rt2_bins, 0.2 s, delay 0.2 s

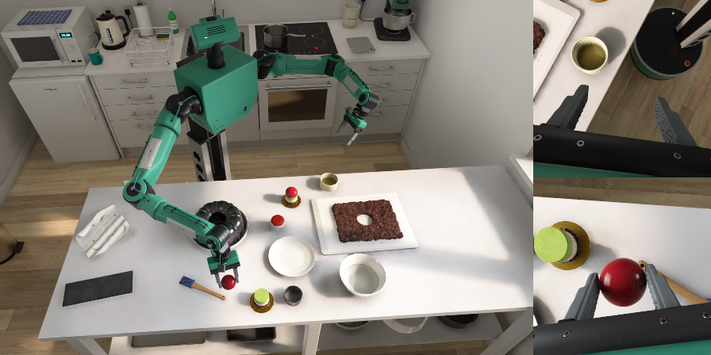R 677 -526 113, 31 -15 -94, -45 -89 -1, 55. L 548 335 221, -19 -46 -87, -92 40 -1, 80. Base. Camera 1311 -909 1443, -50 47 -73, 71 71 -2

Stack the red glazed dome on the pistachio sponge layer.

0 152 149 130 128 128 138 130 128 128 128 128 128 128 69 128 128 128
